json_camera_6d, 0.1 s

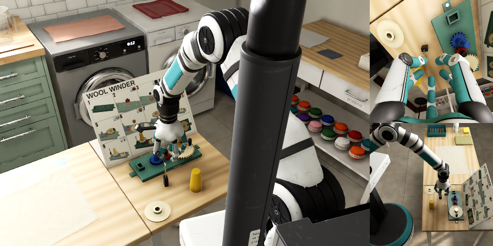R -54 106 1251, 0 80 60, 72 -41 56, 39, tips 0 -28 146, 26 -9 147, 16 22 146, -16 23 146, -26 -9 147. Base. Camera 960, 0 -81 -59
{"arm": {"position": [-0.054, 0.106, 1.251], "rotation": [-0.694, -0.432, 0.576, 0.720, -0.413, 0.558], "gripper": 0.039, "thumb": [0.000, -0.028, 0.146], "index": [0.026, -0.009, 0.147], "middle": [0.016, 0.022, 0.146], "ring": [-0.016, 0.023, 0.146], "little": [-0.026, -0.009, 0.147]}, "base": [0.000, 0.000, 0.000]}

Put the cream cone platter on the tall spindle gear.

{"arm": {"position": [-0.069, 0.130, 1.197], "rotation": [-0.682, -0.431, 0.591, 0.732, -0.403, 0.549], "gripper": 0.039, "thumb": [0.000, -0.028, 0.146], "index": [0.026, -0.009, 0.147], "middle": [0.016, 0.021, 0.146], "ring": [-0.016, 0.023, 0.146], "little": [-0.026, -0.009, 0.147]}, "base": [0.000, 0.000, 0.000]}
